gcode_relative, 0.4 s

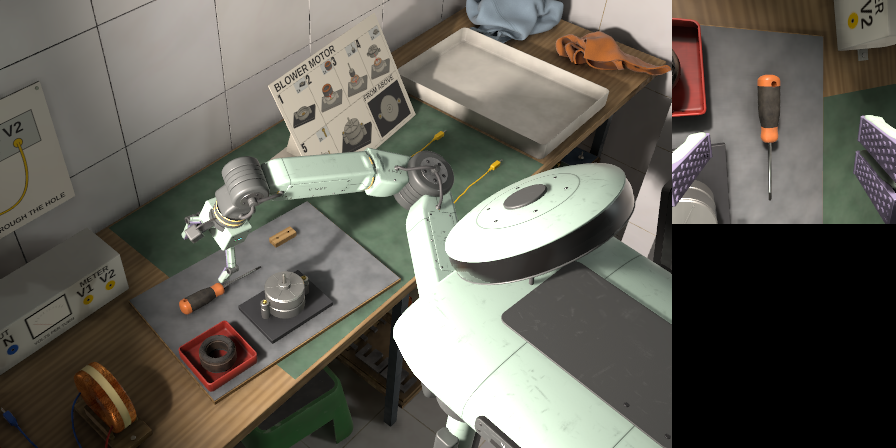R 714 177 1039, 38 18 -91, 92 -4 38, 101. Base. Camera -247 676 2148, 54 -47 -70, -65 -76 0

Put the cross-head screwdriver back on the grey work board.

G91 G1 X-3.3 Y-1.3 Z8.3 A0.9 B-1.6 C0.0 S100.9
